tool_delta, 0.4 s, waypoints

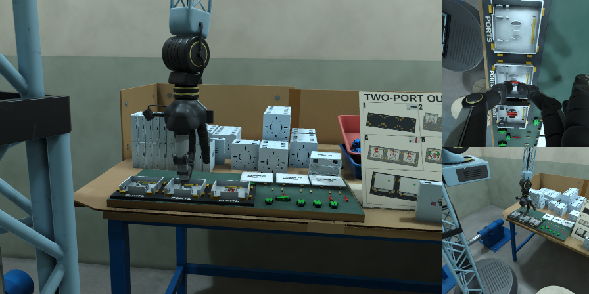R -80 263 926, 0 100 0, 13 0 99, 7, tips 0 -17 176, 30 118 163, 0 13 178, -30 113 166. Base. Camera 339, 0 21 98, 100 -1 0

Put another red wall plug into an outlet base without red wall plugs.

R500500512500500500493t500502499i500500500m500497499r500500500 B500500500
